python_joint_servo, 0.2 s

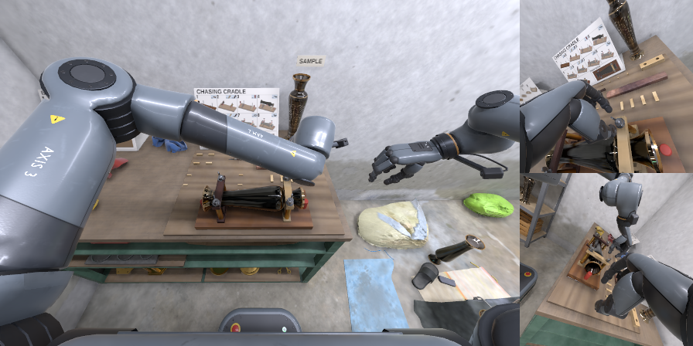R joints 68 108 -75 104 157 -67 -85, 463 -352 222, 5 24 -97, 17 95 24, 20, tips 17 21 124, 26 72 125, 6 44 75, -13 41 66. L joints 104 29 -95 108 69 -86 124, 526 -92 199, 0 -1 -100, -93 -36 1, 13, tips 17 -26 124, 25 -67 125, 6 -44 75, -13 -40 67. Torso joints 628. Base. Head 0 47. Camera 130 -1 602, 68 0 -73, 0 -100 0
right.servo_j([1.190, 1.877, -1.309, 1.809, 2.747, -1.165, -1.483])
right.gripper.move(0.020)
right.move_thumb(0.017, 0.021, 0.124)
right.move_index(0.026, 0.072, 0.125)
right.move_middle(0.006, 0.044, 0.075)
right.move_ring(-0.013, 0.041, 0.066)
left.servo_j([1.818, 0.508, -1.651, 1.880, 1.198, -1.495, 2.171])
left.gripper.move(0.013)
left.move_thumb(0.017, -0.026, 0.124)
left.move_index(0.025, -0.067, 0.125)
left.move_middle(0.006, -0.044, 0.075)
left.move_ring(-0.013, -0.040, 0.067)
torso.move(0.628)
base.move(0.000, 0.000, 0.000)
head.move(0.001, 0.821)

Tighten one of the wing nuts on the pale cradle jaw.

right.servo_j([1.190, 1.878, -1.309, 1.810, 2.749, -1.166, -1.484])
right.move_middle(0.006, 0.044, 0.074)
left.servo_j([1.803, 0.492, -1.662, 1.868, 1.188, -1.493, 2.182])
left.move_thumb(0.016, -0.026, 0.124)
